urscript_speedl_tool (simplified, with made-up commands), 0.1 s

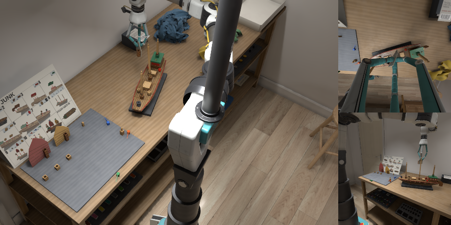R -95 1229 1495, 0 100 0, 88 0 47, 0, tips 0 -8 199, 4 3 199, -5 3 199. Base. Camera 1524, 3 76 65, 100 -5 0

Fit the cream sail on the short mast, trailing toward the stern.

speedl(in_tool([0.121, 0.201, -0.062, -0.01, 0.06, 1.06]), a=5)
rq_move(252)
set_thumb([0.000, 0.000, 0.000])
set_index([0.000, 0.000, 0.000])
set_middle([0.000, 0.000, 0.000])
set_base([0.000, 0.000, 0.00])
